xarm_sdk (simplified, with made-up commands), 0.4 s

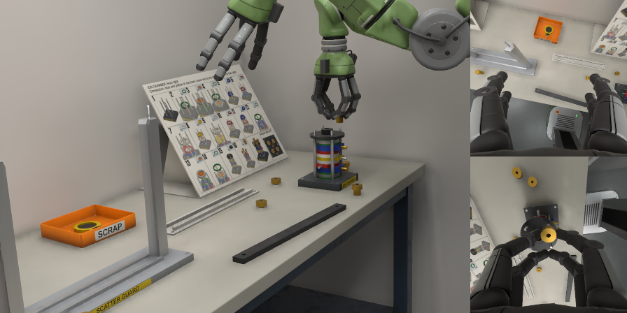R 485 -141 173, 0 1 -100, -100 9 0, 18, tips 19 -17 146, 18 17 146, -18 6 143, -18 -7 143. L 469 320 348, 47 8 -88, 17 -99 0, 126, tips 18 74 147, 18 -74 147, -18 -74 147, -18 74 147. Base. Camera -234 1352 478, 55 -80 -23, -83 -55 -5
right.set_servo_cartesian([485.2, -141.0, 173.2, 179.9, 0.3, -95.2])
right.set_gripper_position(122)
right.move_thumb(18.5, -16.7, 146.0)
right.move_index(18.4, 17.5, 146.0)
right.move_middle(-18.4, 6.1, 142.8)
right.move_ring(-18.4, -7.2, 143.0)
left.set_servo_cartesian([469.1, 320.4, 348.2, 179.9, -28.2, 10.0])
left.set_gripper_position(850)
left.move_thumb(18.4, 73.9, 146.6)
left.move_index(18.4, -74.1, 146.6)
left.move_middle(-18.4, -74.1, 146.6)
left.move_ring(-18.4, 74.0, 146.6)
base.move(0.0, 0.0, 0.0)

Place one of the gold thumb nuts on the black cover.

right.set_servo_cartesian([485.5, -142.2, 168.9, 180.1, 0.0, -95.2])
right.set_gripper_position(21)
right.move_thumb(18.5, -7.6, 142.4)
right.move_index(18.4, 4.0, 140.9)
right.move_middle(-18.4, 3.8, 140.9)
right.move_ring(-18.4, -4.6, 142.0)
left.set_servo_cartesian([468.9, 320.8, 348.2, 179.9, -28.2, 10.0])
left.move_thumb(18.4, 74.0, 146.6)
left.move_ring(-18.4, 74.1, 146.5)
base.move(0.0, -0.1, 0.0)
